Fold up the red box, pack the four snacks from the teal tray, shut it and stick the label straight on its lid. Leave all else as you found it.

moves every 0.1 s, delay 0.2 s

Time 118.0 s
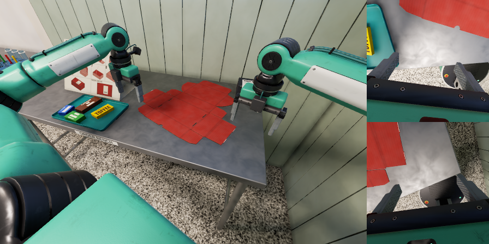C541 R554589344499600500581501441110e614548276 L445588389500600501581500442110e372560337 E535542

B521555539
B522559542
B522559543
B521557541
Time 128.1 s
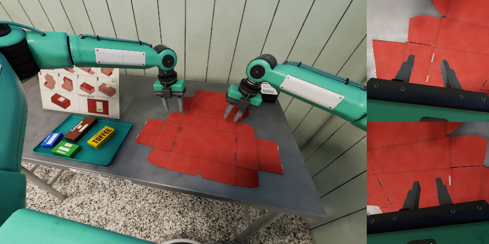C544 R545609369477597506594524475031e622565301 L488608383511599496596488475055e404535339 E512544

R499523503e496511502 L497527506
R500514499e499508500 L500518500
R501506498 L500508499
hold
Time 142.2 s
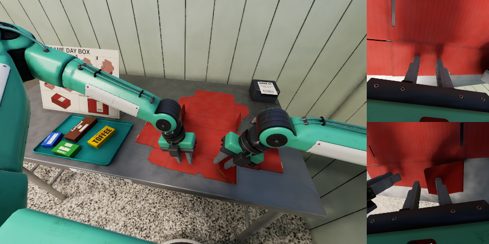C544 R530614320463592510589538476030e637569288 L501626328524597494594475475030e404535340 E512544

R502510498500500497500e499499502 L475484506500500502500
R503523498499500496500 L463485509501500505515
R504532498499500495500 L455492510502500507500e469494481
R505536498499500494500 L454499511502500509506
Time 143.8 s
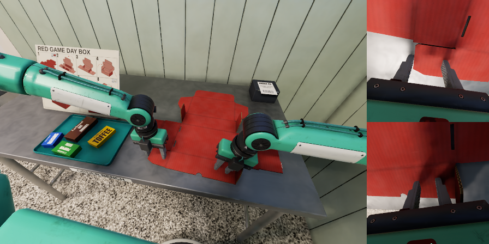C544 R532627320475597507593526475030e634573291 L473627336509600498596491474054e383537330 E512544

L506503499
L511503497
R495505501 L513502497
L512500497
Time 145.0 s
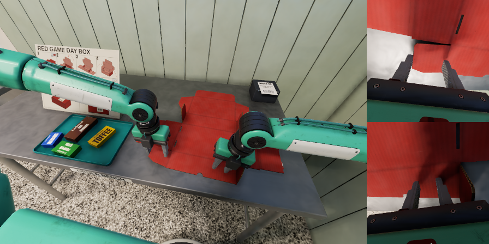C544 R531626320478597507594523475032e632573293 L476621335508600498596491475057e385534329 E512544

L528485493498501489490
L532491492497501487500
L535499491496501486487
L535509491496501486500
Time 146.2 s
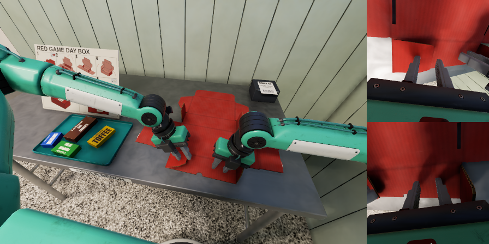C544 R530626321476597507594525475031e632573292 L501622328543589489586455477030e389544335 E512544

L500503499
L500492499500500502500
L500478500501500504500e506483499
L501464500502501507500e510471498
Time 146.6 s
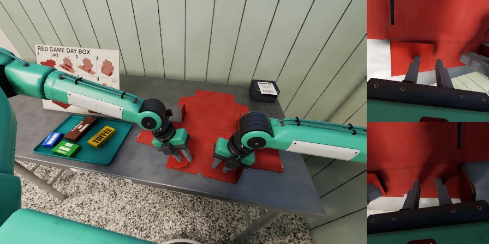C544 R530626321476597507594525475031e632573293 L501623329544589489586455477030e389543335 E512544

R497503500 L499460500503500510504e513467497
R498496503 L490472501506499511500e508470494
R497487510498500503489 L478485503509499511509
R490484523494501508500 L463491504514498514500
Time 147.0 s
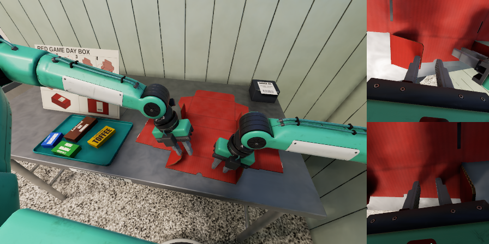C544 R530626321476597507594525475030e632573293 L500609329533594493591466476034e393530333 E512544

R483487534491502513485 L456494505517498517500
R478493539488502517500 L468510504513498513500
R477498541487502517488 L484529502506499507500e509503507
R477505541488502516500 L495535500
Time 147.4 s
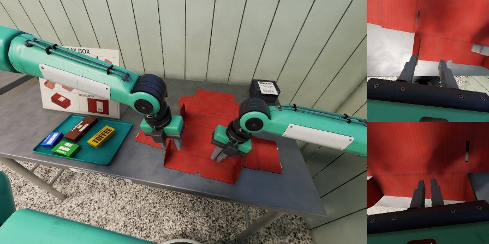C544 R525621332463593498589534470012e628576295 L486606331513598513596490474043e391522329 E512544

R479511537491502513500 L498527499501500501460
R486516523495502507500 L499515498500500500460
R493518510e490510505 L500505498500500500463
R498512502
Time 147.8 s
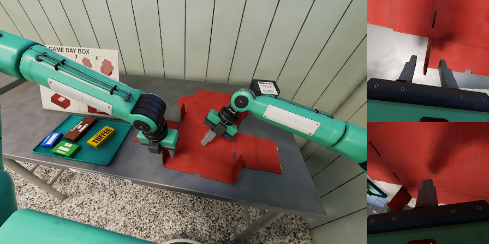C544 R516624348445582484580547462000e619585300 L483619331509598516596495474026e394527332 E512544

R499508500501500500500 L502498499499500500500
L502497501494500501500
L502495503488500503500
L503493507479500505500
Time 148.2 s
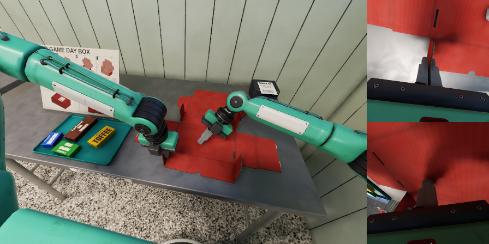C544 R516626350443581484579548461000e619586301 L483620331508599514597496475002e395527333 E512544

L503492510473500506500
L504493513468500507500
L504494514467500508500e526521519
L505496512471499507500e527520518
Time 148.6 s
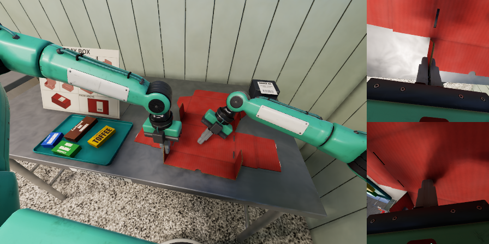C544 R515626350443581484579548461000e619586302 L484616335500598482597496476002e399532337 E512544

L504499509478499505500e522518514
L503501505488499502500
hold
hold
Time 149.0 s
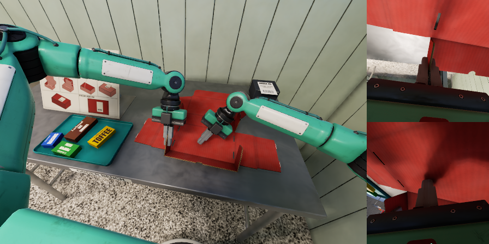C544 R515626350443581484579548461000e619586301 L485614339490584446597497477002e407538342 E512544

L498503497508499497528
L495502495515499495500
L494491496516499495500
L497476496513501496510
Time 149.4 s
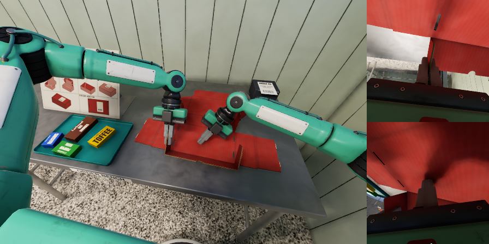C544 R515626350443581484579548461000e619586301 L485615339492587452597496477012e403536340 E512544

L503470493513509496500e495474488
L508472489514519496505e502474491
L512484488514529496500e512483498
L515498488512535497505e519492505
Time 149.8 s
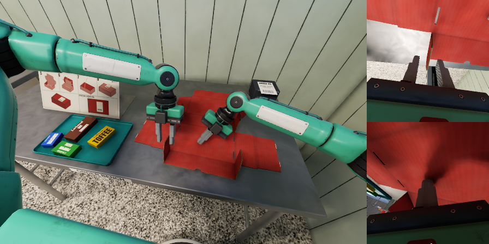C544 R515626350443581484579548461000e619586301 L485606336495596471595495469038e400526335 E512544

L517505489511538498500e523496508
L518505489511538498505e523497507
L518505489510538497500e521497506
L517506489510538497505e519498505
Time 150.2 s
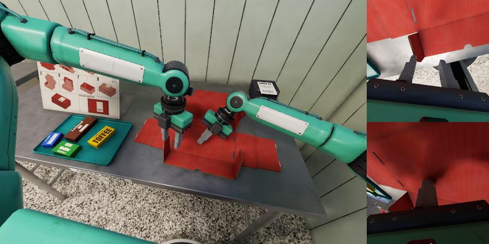C544 R515626350443581484579548461000e619586301 L491604331490599493567501426048e408523337 E512544

L514512490511538498500e516502506
L511520491511538498506e513507507
L507527493510538497500e508512507
L505531494510535497500
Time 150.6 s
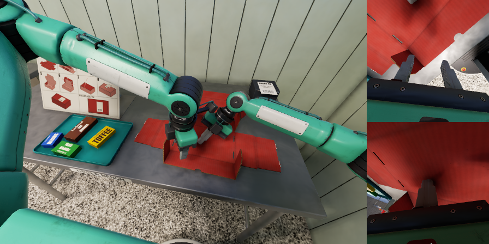C544 R515626350443581484579548461000e619586301 L498609327495599513517514403059e415524339 E512544

L502532496507523498500
L501530499503511499500
L502518508
L504505515
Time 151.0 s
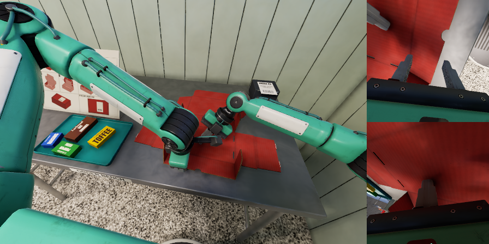C544 R515626350443581484579548461000e619586301 L499622325506597525477526406059e418531343 E512544

L504495517501499500500
L503491515502500500500
L503487515504500498500
L504486515504500497494
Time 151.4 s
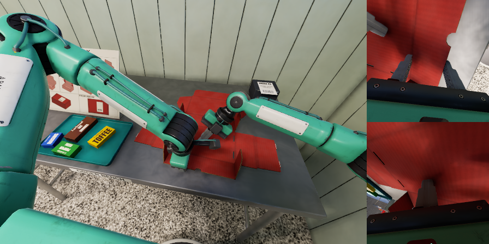C544 R516626351443581485579548461000e619586301 L501624330507597525476526407061e417531343 E512544

L504488514502500497500
L503489511498500497487
L502492510494500497500
L501494508489500498482e486504497
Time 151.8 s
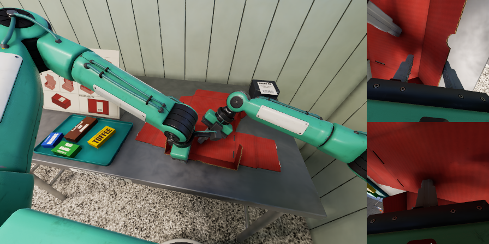C544 R516626351443581486579548461000e619586301 L502619334510596526475528407047e413530341 E512544

L501495507486500499500e488505498
L501496507484500499471
L500496504486500498500
L499498502489500498500
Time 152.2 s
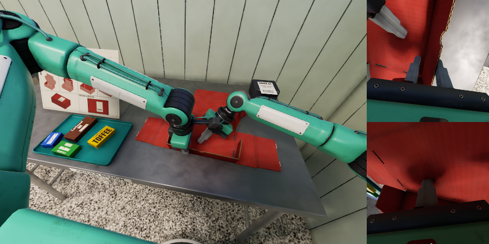C544 R516626351443581486579548461000e619585301 L503616337512599510475513404019e408532341 E512544

L499498499493499499500
R499505496
R498495498 L499496497
R499483500498498498512 L499495497
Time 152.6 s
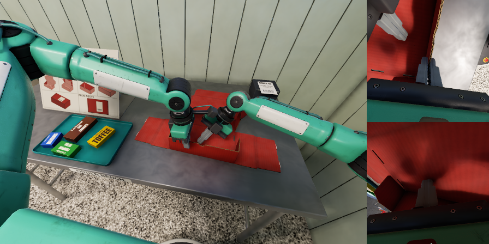C544 R515626350443581485578548461000e619586301 L503616338513599498474501403002e407535341 E512544

R515475503495495492500
R536476505490492486520 L500498498
R551483506487490483500 L500499499
R557491506486489481513e491473510
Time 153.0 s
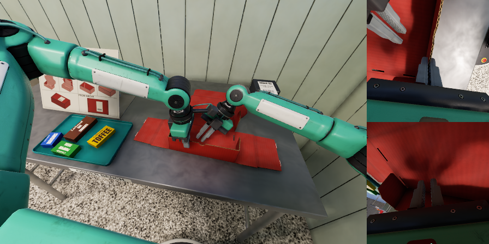C544 R519619351450584478584540463022e617578304 L503614337514599497475501403002e406534340 E512544

R559494507486489481500
R557495509487490482500e487475510
R545499514491493487500e486479509
R530502517496497493500e486486510
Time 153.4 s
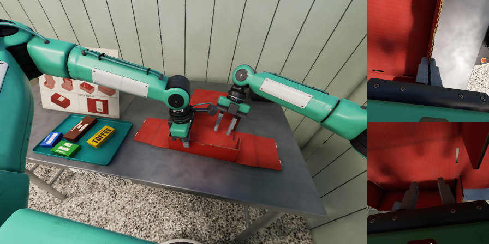C544 R543615354477586455595511471039e613568308 L503614337514599497475501403002e406534340 E512544

R515503511498499497500
hold
R501498500
hold
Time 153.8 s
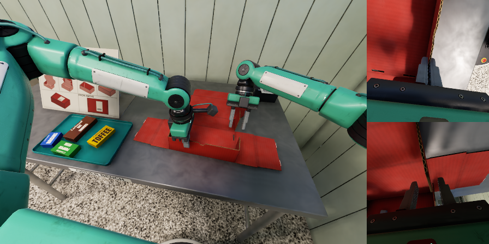C544 R553615359486584448597500475039e610564309 L503614337514599497475500403002e406534340 E512544

hold
R503502507e492495505
R506503516e485493508
R508504523e480495510
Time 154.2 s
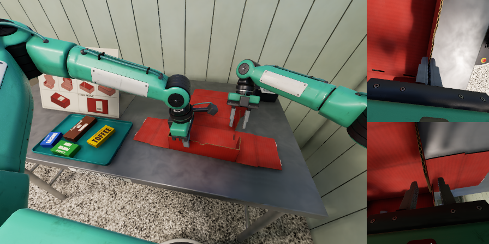C544 R553616360487585448597500475039e609563310 L503614337514599497475501403002e406534340 E512544

R509506524501499500500
R509505523
R508504519500500500461
R504502511
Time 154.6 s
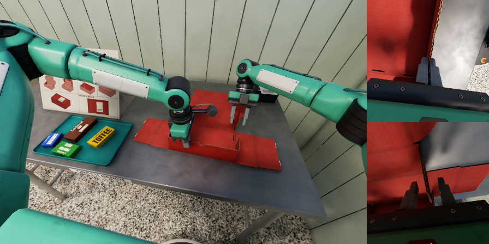C544 R557619370487585449597501476039e601563314 L503615337514599497475501403002e406535340 E512544

R501500503
hold
R502499498501499499500
hold
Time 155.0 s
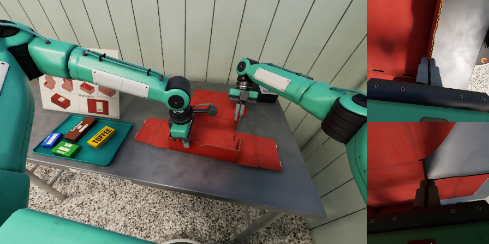C544 R558620374486584448597501475002e598564315 L503615337514599497475501403002e406535340 E512544

hold
R502498498504499498500
R502497496508499497500
R502495495513499496500
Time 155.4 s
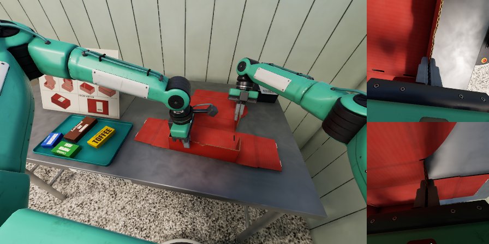C544 R558620374486585449597501475002e599564315 L503615337514599497475501403002e406535340 E512544

R501495494515499495500
R501494493517498495500
R500494492519498494500e525483485
R500494491521499494500
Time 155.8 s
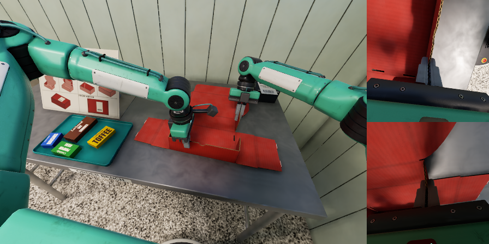C544 R558618372490594467597501475002e610559310 L503615337514599497474501403002e406535340 E512544

R500495489523499493500
R500496489524499493500
R500496488525498492500
R499497488525498492500
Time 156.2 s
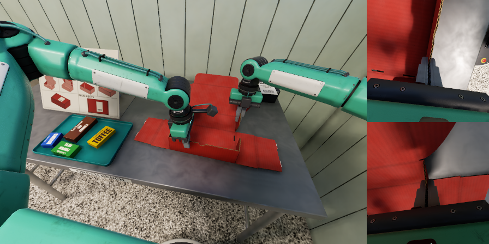C544 R557616369497600494597501474002e621553302 L503615337514599497474500403002e406535340 E512544

R499499487526499492500e517490484
R499500487526499492500e513492487
R499501487526499492500e509497491
R499502487525499492500e505502495
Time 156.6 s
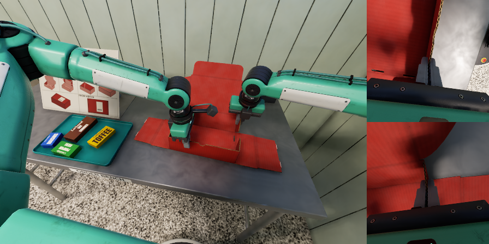C544 R556615364506595530597502475002e628549295 L503615338514599497474501403002e406535340 E512544

R499503488524499492500e501504499
R499504489522500492500e500509502
R499505490520500493500e499513504
R500506491518500494500e497515505
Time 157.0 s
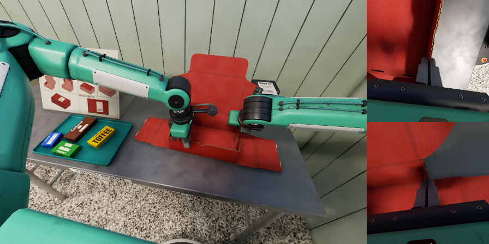C544 R555616360514577562597502476002e630551294 L503615338514599497474501403002e406535340 E512544

R500506492516500495500e495514506
R500505493513501495500
R500505495509501496500 L499499498499499501522
R501504496507501497500 L503498498
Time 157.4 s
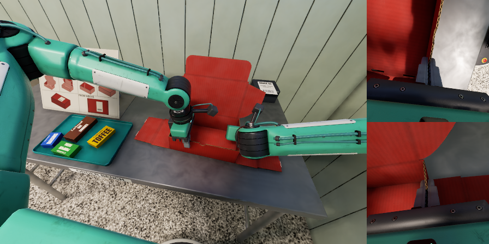C544 R554617356518558580597502477002e629556295 L503615338514599497474501403002e406535340 E512544

L506498498499498500500
R500504498504500498500 L505499498
L502496499
L500486499
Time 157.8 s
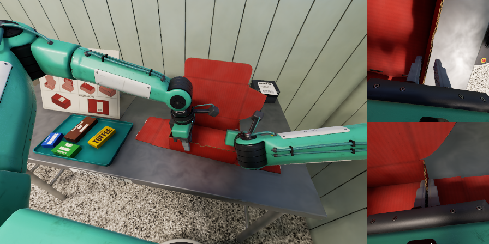C544 R554618356520554582597501476002e629557296 L504615337513599497475500403024e408535341 E512544

L498475501500498499495
L486469508498490499500e478488488
L471470517496481498492e464492482
L458479525494473497500e453501478
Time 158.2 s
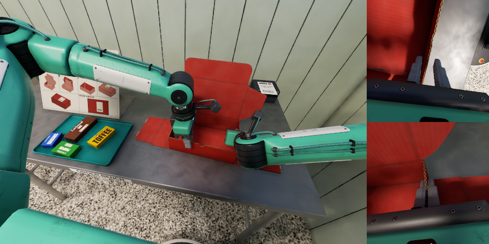C544 R554617356520554582597501476002e629557296 L504608338514599497478500402019e404531338 E512544

L451489529492469497488e450509476
L449496531491467497500e452513475
L450499530491467496500e456515474
L452505529491467495500
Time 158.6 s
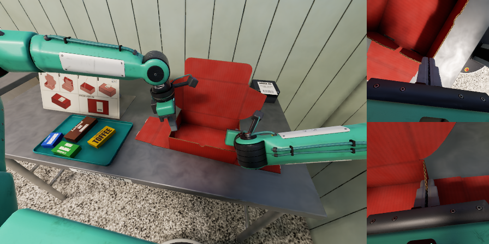C544 R554617356519555582597501476002e629557296 L486600349520598494518490402000e383533328 E512544

L454511528491467494500
R501504498504500499500 L457517528490467493500
R502504498504500501500 L459522527489468492500e473522478
R503504498505500503500 L460525526489469491500e478520480
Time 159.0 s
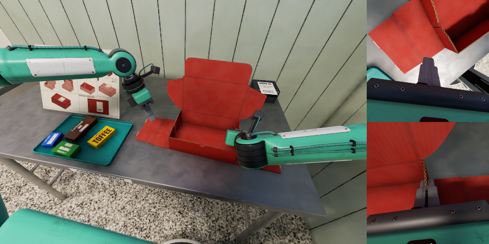C544 R554617356519554582597501476002e629557296 L466603361532594493559474424000e367543317 E512544

R503503498505500504500 L462524525490470491500
R503503498505500504500 L470520521492476492500
R502503498505500503500 L478514516494482494500
L489506508
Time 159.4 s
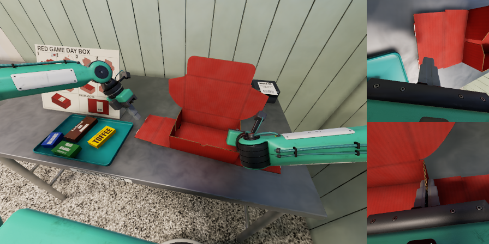C544 R555617356517554582597506476002e632559293 L450614373547588496581455462000e359551309 E512544

L497501502499497500500
hold
R501504498
hold
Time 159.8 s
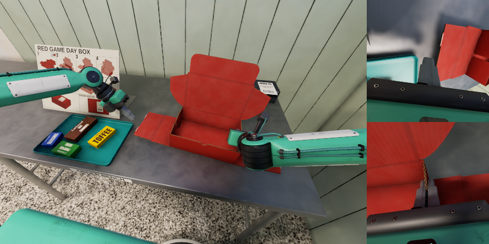C544 R555617356515554583597509476002e633559293 L445617376551586498583450474000e358552308 E512544

hold
L502499499
L503498499
hold
hold
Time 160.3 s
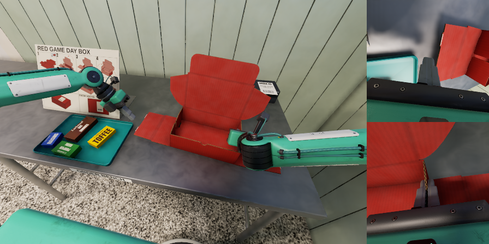C544 R555617356515554583597509476002e633559293 L446617376551586498583450473000e358552308 E512544

hold
L503508498498500500500
L505516498496500501500
L506520498495500502500
L508518497495500501500e510501513
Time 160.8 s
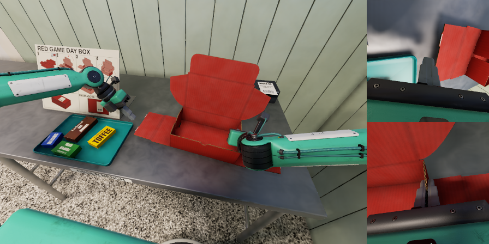C544 R555617356515554583597509476002e633559293 L446619376551586496583450474000e359553310 E512544

L514511495e510499512
L521503494499500498500e508500510
L526493493501500497500e507498508
L527486493503500496500e505495505
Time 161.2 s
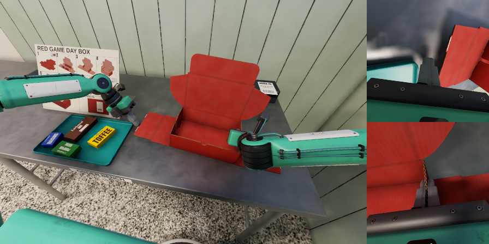C544 R555617356515554583597509476002e633559292 L451625375550586491583449477000e362553314 E512544

R500503499504500499500 L529478493505500497500
R497503500504500499500 L533475493507500498521
R497504500504500498500 L531476494507500504500
R497504500503500496500 L530478493506499509540
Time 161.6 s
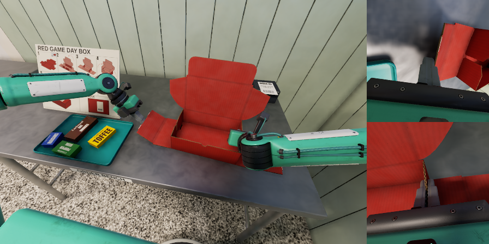C544 R556617356517554582597506476002e632558294 L461619373554584495581447475000e364550316 E512544

R497504500504499497500e492501507 L533480492504499509538e525474519
R497504500504499497500e493501507 L533482493503499507533e528474519
R497504500503499497500 L532484493502499507500
L533486492502498508500
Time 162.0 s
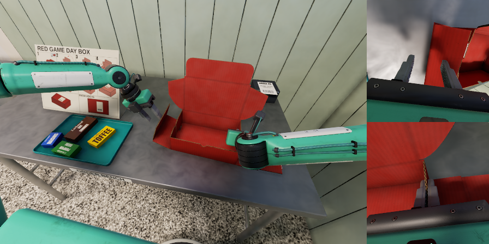C544 R555617356520554581597502475002e629557296 L474610370545590502586458472068e373540322 E512544

L533491492502498509500
L531497492503499509500
L526503493503499509500e539480516
L521508494503498509490
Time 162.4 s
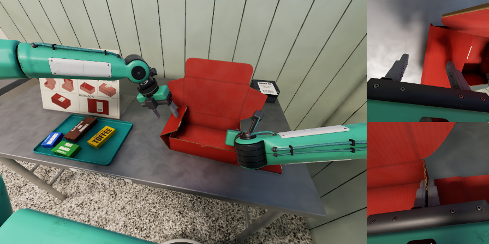C544 R554617356521554581597501475002e629557296 L487606366533594505591469473074e387531330 E512544

L515511496503498511500
L510514497503498513483
L504516498503498515500
L500517499503498516489
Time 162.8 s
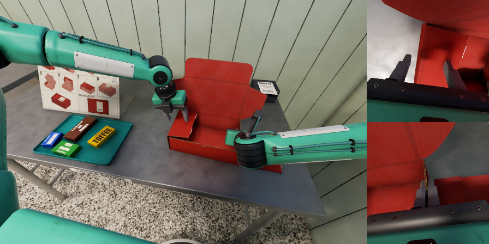C544 R554617356521554581597501475002e629557296 L495609364519598510595484474055e402524335 E512544

L498516500503498514500
L496516500504498512491
L493513501504498513500e524501507
L491509502503499513490e519507508
